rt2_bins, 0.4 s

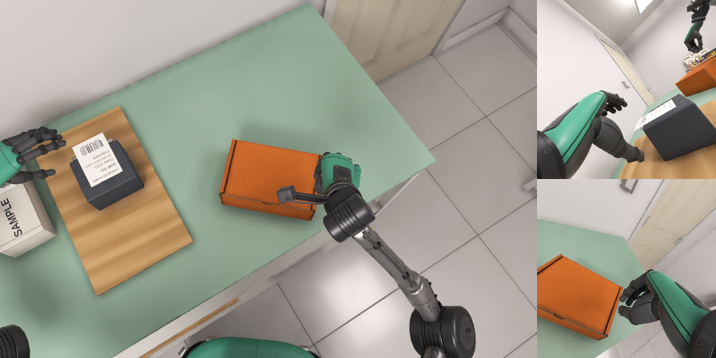R 562 -96 163, 11 13 -98, 99 -13 10, 5, tips 15 37 125, 21 57 125, 4 57 125, -13 57 121, -28 60 109. L 574 490 112, 55 -58 -61, -41 45 -79, 90, tips 15 6 124, 21 -99 125, 4 -99 125, -12 -100 122, -27 -96 106. Base. Camera 256 0 962, 35 1 -94, 9 -100 2

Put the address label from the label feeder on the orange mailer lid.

0 128 128 128 128 128 128 241 128 128 128 128 128 128 128 128 128 128 128 128 128 128 128 128 128 128 128 128 128 32 128 130 128 126 126 128 128 150 122 128 143 127 129 133 130 128 128 128
